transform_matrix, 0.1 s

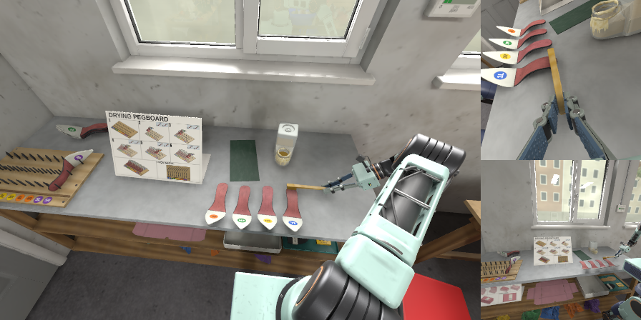R 501 -185 36, -6 77 -64, 99 -3 -13, 13. Base. Head 6 49. Camera -1 143 757, 65 7 -75, 10 -99 0
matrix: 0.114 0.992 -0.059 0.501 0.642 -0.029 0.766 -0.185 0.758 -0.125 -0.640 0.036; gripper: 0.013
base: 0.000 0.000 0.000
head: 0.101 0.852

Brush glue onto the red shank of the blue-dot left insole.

matrix: 0.020 0.999 0.028 0.462 0.645 -0.034 0.763 -0.185 0.764 0.002 -0.646 0.047; gripper: 0.009
head: 0.098 0.850
